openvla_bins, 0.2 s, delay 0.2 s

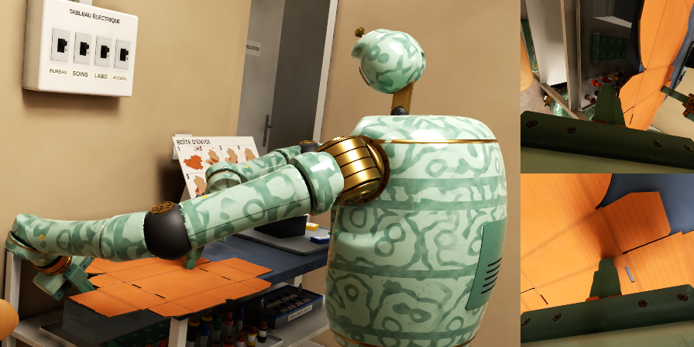R -164 209 1423, -38 92 9, 72 24 65, 0. L -350 244 1255, 31 62 72, 57 -73 38, 0. Base. Camera 1317, 12 -98 -14

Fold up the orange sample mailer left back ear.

128 128 128 128 128 128 0 135 110 131 128 128 128 0 128 128 128
